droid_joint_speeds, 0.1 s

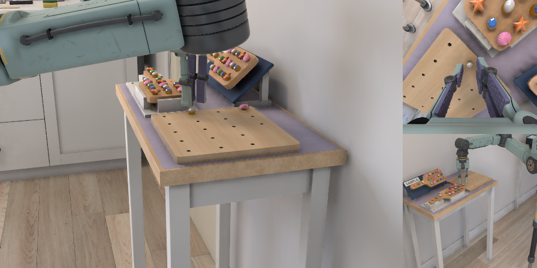R joints 22 99 -82 108 -79 94 -50, 620 256 41, 0 1 -100, 67 74 1, 25. Torso joints 543. Camera 412 -730 317, 21 92 -34, 97 -23 0

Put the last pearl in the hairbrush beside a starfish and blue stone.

[0.00, 0.00, -0.01, 0.01, 0.00, -0.01, 0.01, 0.79, 0.000]
